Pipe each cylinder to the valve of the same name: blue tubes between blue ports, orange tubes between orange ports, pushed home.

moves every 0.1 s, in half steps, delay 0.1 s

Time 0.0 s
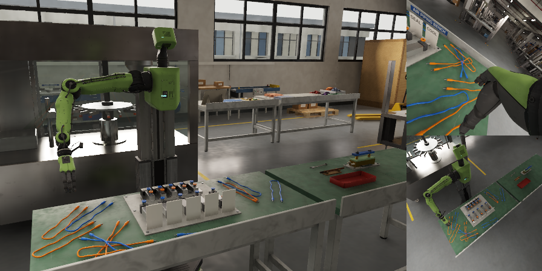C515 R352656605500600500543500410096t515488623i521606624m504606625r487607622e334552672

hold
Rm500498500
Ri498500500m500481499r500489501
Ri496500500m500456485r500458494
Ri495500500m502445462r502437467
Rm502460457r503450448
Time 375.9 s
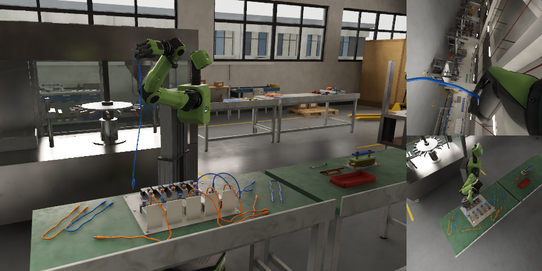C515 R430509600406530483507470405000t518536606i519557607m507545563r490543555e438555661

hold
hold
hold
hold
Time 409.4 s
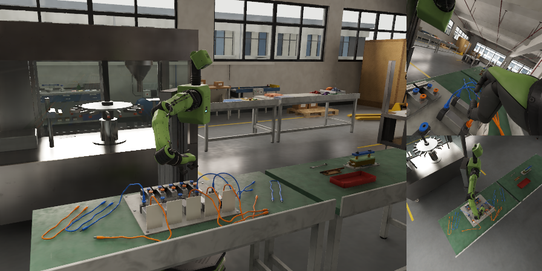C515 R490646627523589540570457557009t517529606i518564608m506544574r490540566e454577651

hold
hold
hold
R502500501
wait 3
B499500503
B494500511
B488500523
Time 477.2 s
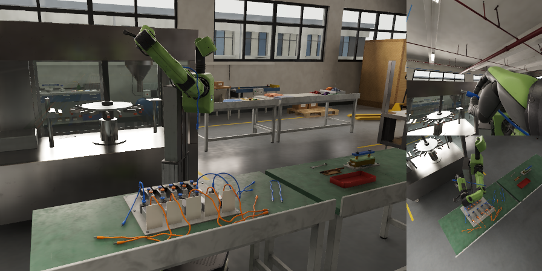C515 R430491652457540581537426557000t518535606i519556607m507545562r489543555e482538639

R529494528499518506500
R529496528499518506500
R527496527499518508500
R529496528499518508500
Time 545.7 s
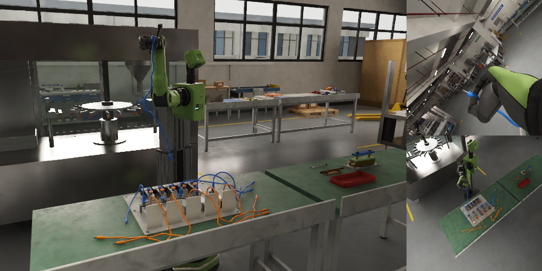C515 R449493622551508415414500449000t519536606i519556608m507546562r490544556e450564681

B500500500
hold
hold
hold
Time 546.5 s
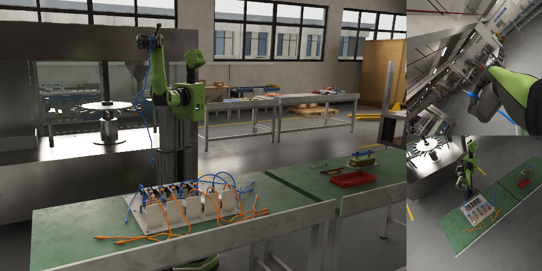C515 R445493619550516415415495448000t519536606i519556608m507546562r490544556e449561682

R468502488506500516500
R471502487506498516500
R473502488506498516500
R472502490504498515500
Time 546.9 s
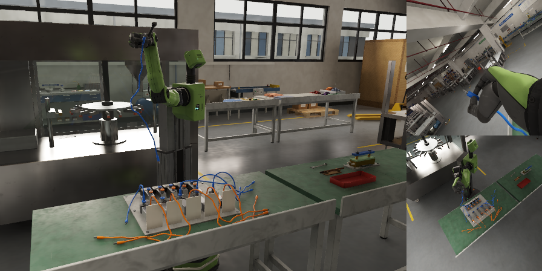C515 R438494617549525417416488447000t519536606i519556608m507546562r490544556e447559683

R469502491503498517500
R467502490503498517500
R467502490504498515500
R466502487503498517500
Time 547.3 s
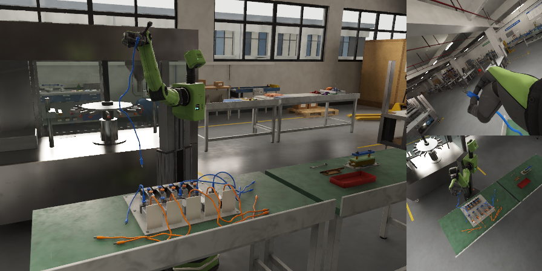C515 R431495614547534418419479445000t519536606i519556608m507546562r490544556e445556684

R456504485504496521500
R445508482506494527500
R436510480504494530500
R436512480501494531500t499513493i503485489
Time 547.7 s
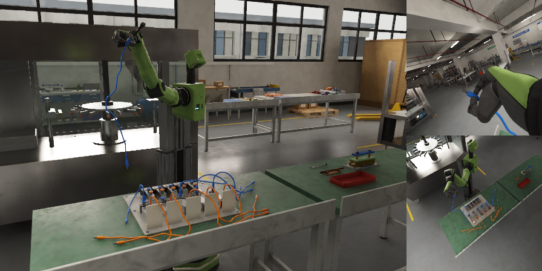C515 R421497611544544422426468441000t519536606i519556608m507546562r490544556e441552685

R438512481500494530500t500516491i504483487
R440512482500494530500t501519488i505481484
R441516480498496530500t502522486i505479482
R444520477496498529500t502524484i506477480
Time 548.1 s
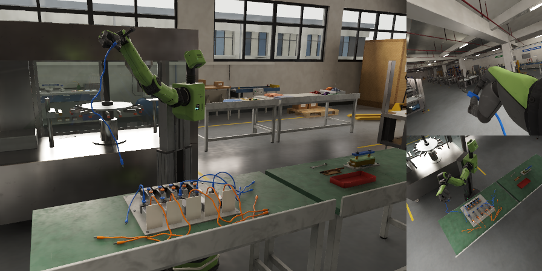C515 R407500606536554424439452437000t518536606i519556608m507546562r490544556e435547688

R450526474498498525500t503526481i507475477
R458534470498500523500
R466540467501502522500t502525483i506476479
R472546464503504519500t501521487i505479482m500500499r500500499
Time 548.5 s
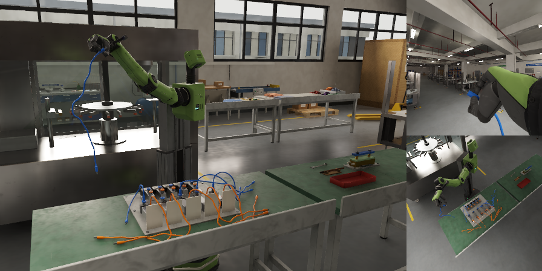C515 R395508599525560424451440437000t518536606i519556608m507546562r490544556e429545691

R478552462504506515500t501517490i505482486m500500498r500501498
R482560461505508513500t500512493i503485489
R487568459509510510500t500511494i503486490m499500500r500500499
R492574459509512509500m500500501r500500501
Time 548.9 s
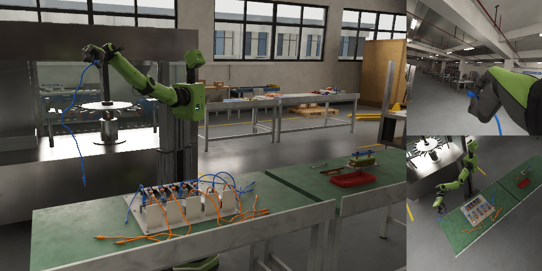C515 R390522591514565425453438437000t518536606i519556608m506546561r490544554e427549691

R491584461510514507500
R490588463511516505500
R488592468510518502500
R485594474510518502500
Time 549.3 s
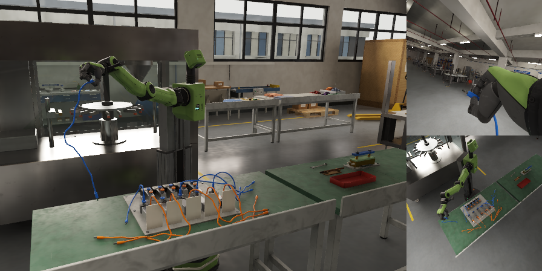C515 R388539583504571429449441438000t518536606i519556608m507546561r490544555e427556689

R479592478509518504500
R474588484506518505500
R469584491506518507500
R467578496505516509500
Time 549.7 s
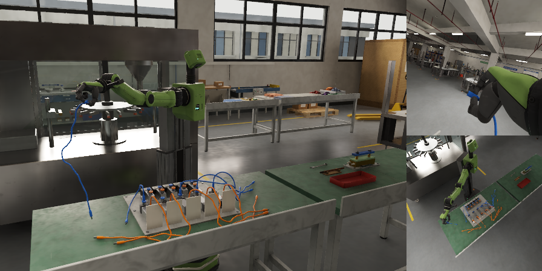C515 R382560579493575434442443442000t518535606i519556608m507546561r490544555e425565688

R465568500503514508500
R465558504500514509500
R466548507500512509500
R469538506500508509500
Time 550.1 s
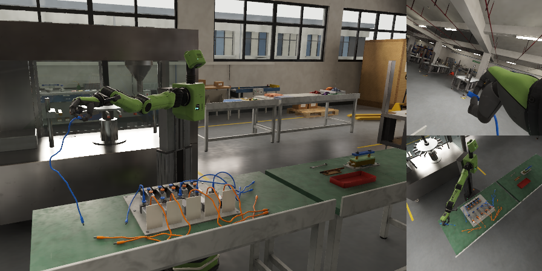C515 R374574579480574436440439447000t518535606i519556608m507546561r490544555e421573689

R473530507499506506500
R477524507499506506500
R482520507499504506500
R484514506499504506500
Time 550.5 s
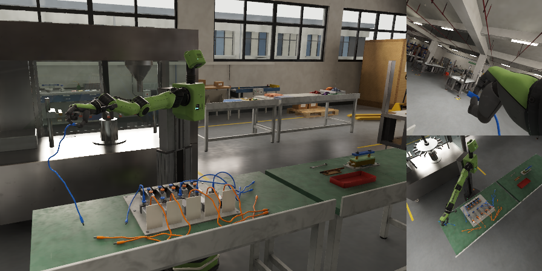C515 R367581580473573437441436451000t518535606i519556608m507546561r490544555e418577691

R487508505
R492506503499502502500
R497504503
R497502501499500502500
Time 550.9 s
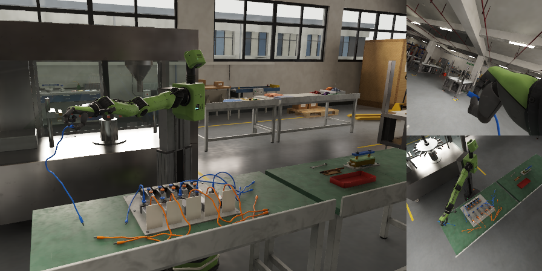C515 R365583581471572437442434452000t518535606i519556608m507546561r490544555e416578692

hold
hold
hold
hold
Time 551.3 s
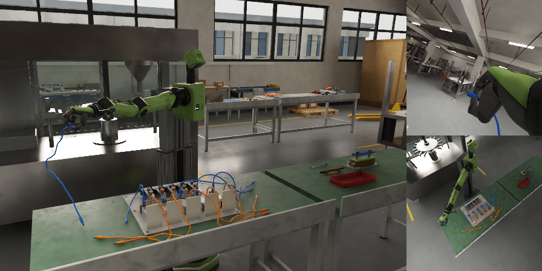C515 R364583581471571436442434452000t518535606i519556608m507546561r490544555e416578692

R502498501
hold
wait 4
R507516494500498504500
R516536489500494509500e502518501
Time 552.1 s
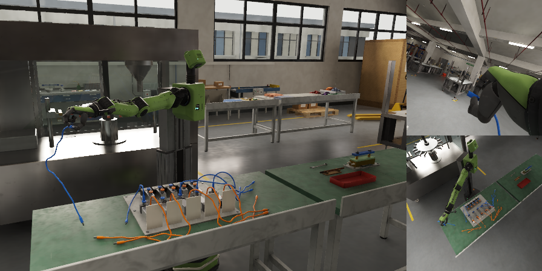C515 R365584580470571436443433452000t518535606i519556608m507546561r490544555e416577692

R523556484499486513500
R530570483500480515500
R533570486499476517500
R533570495501470518500
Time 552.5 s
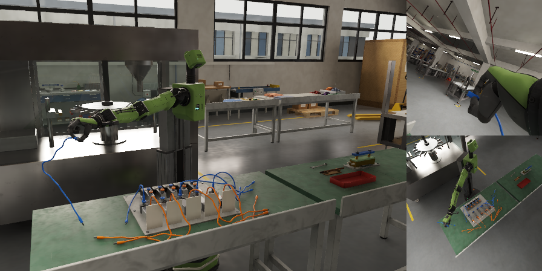C515 R370596577471568433456428446000t518535606i519556608m507546561r490544555e416583693

R530560500503468517500t501513493i503486489m500499501r500499500
R531556503506468516500t502516491i504483487
R532550506508468517500t501512494i503486490
R531544509508468517500i503487490
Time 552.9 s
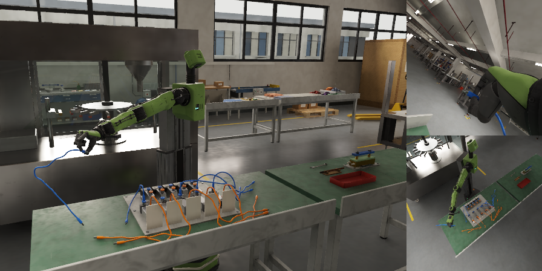C515 R377609577479567429479426436000t518536606i519556608m507545562r490543555e413588696

R529538513508468517500
R528534517508468517500
R529530518510468517500
R530530520510468517500
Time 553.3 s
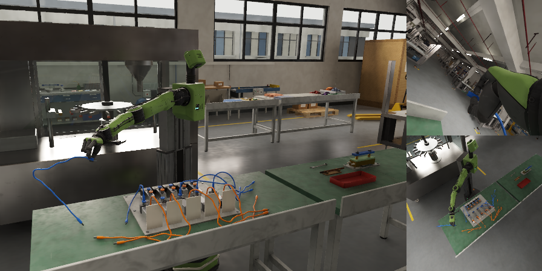C515 R384619580488570429509430429000t518535606i519556608m507545562r490543555e410590698

R532528521510468517500
R531526523508470517500
R532528527508470517500
R533528530508468517500
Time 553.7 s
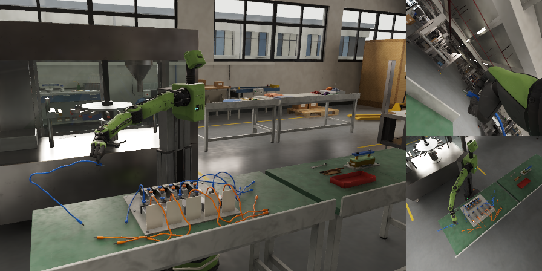C515 R392625585495573432534437430000t518535606i519556608m507545562r490543555e408590700

R533530528508468517500
R533528528508468517500
R534526531506468516500
R535526533504466515500
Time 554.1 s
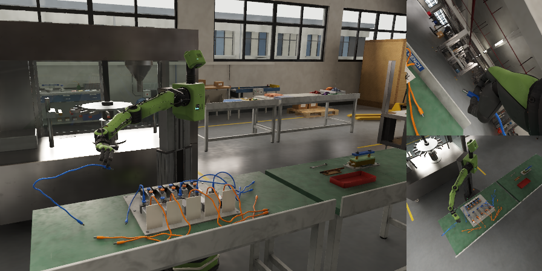C515 R398631590501576435555446437000t518535606i519556608m507545562r490543555e407590701

R535526535503466517500
R535526535502468516500
R537526536501466513500
R538528539501466513500
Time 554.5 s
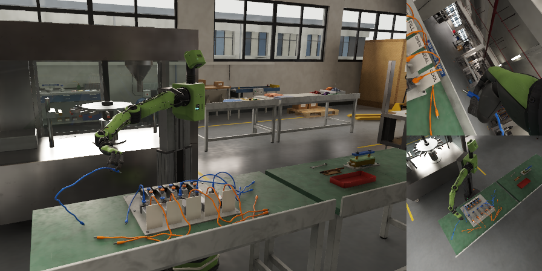C515 R407638599509578438578455455000t518535606i519556608m507545562r490543555e405590702

R536526538499466513500
R538524539497466512500
R537526540495466511500
R538528543493464510500
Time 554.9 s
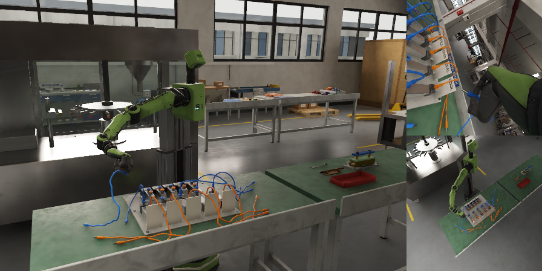C515 R416644607518578439590463479000t518535606i519556608m507545562r490543555e404591703

R537528545493464510500
R537526545492466508500
R538528548491466505500
R539528550489466504500
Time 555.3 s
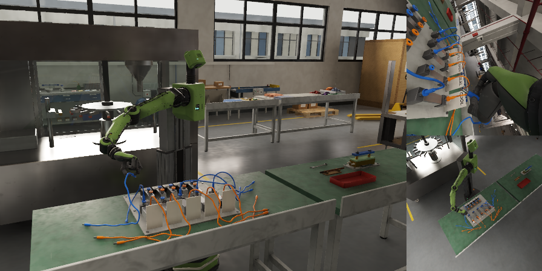C515 R425650617529575441595468506000t518535606i519556608m507545562r490543555e403592704

R539528550488466503500
R538528552486466502500
R538528552482468501500
R539528550481470498500
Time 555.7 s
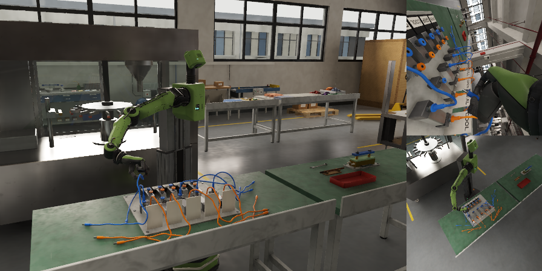C515 R434657628543569442590472533000t519535606i519556608m507545562r490543555e402594706

R540528548477472497500
R542528543474476495500
R542528534470482493500
R541526525468486494500
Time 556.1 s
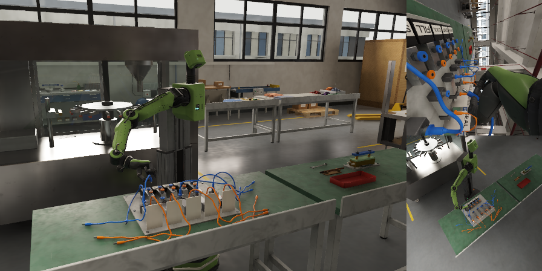C515 R443663637556555438582478553000t519535606i519556608m507545562r490543555e400599710

R540524513465494495500
R536524503464500497500
R532522492465506500500
R530522483467510501500
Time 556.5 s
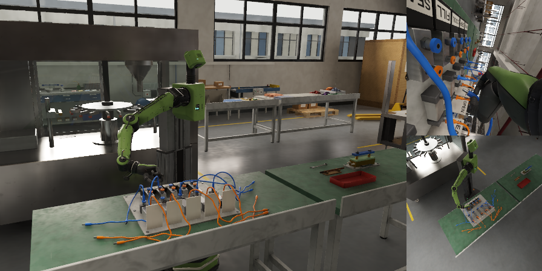C515 R451667637558536427580491559000t519535606i519556608m507545562r490543555e401607714

R525520478471514502500
R518516480477514503500
R510510487486508502500
hold
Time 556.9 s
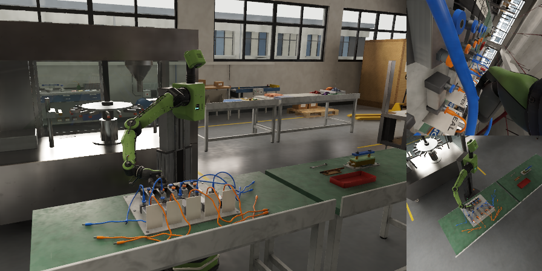C515 R455670632550523417585503552000t519535606i519556608m507545562r490543555e403613716

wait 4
R500498500
hold
hold
hold
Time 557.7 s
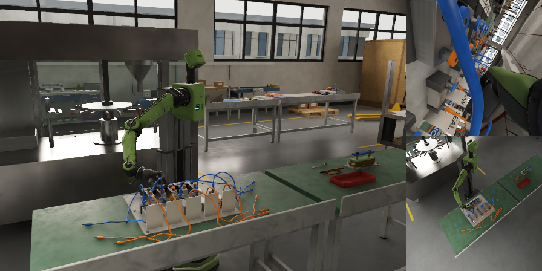C515 R455670632550523417585503552000t519535606i519556608m507545562r490543555e403613716

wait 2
R502504495496504500500
R505506489490506502500
hold
R503502499
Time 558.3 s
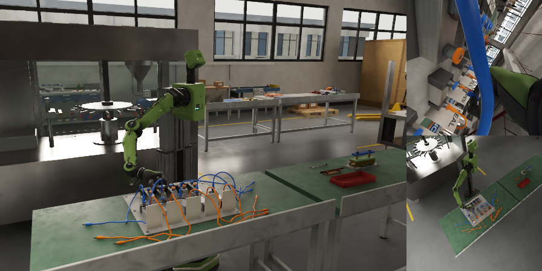C515 R455671631548520414587506550000t519535606i519556608m507545562r490543555e403615716

R502500501500502500500
R500500500
hold
hold
